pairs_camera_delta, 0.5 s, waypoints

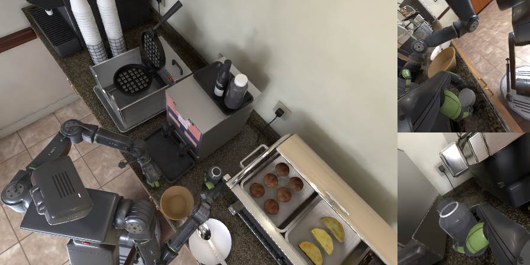R 75 212 1263, -19 -67 72, 98 -12 15, 57, tips 17 11 125, 21 81 125, 4 84 125, -13 85 122, -28 82 109. L -244 242 1272, -9 43 90, -58 -75 30, 40, tips 15 -18 125, 24 -74 126, 7 -73 125, -10 -41 58, -22 -41 52. Camera 1285, 9 -44 -90

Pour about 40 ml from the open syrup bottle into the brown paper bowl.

R: position x=-11 y=-6 z=-29 rotation rx=+0.6 ry=-2.0 rz=-4.4 grip=-14 thumb thumb_x=+0 thumb_y=+43 thumb_z=-12 index index_x=+0 index_y=-24 index_z=-5 middle middle_x=+0 middle_y=-12 middle_z=-2 ring ring_x=+1 ring_y=-7 ring_z=-1 little little_x=+1 little_y=-2 little_z=+0 | L: position x=-1 y=-24 z=-34 grip=-15 thumb thumb_x=+0 thumb_y=-6 thumb_z=-1 index index_x=-1 index_y=+3 index_z=-1 middle middle_x=+0 middle_y=+2 middle_z=-1 ring ring_x=+0 ring_y=+0 ring_z=+0 little little_x=+1 little_y=+0 little_z=+0
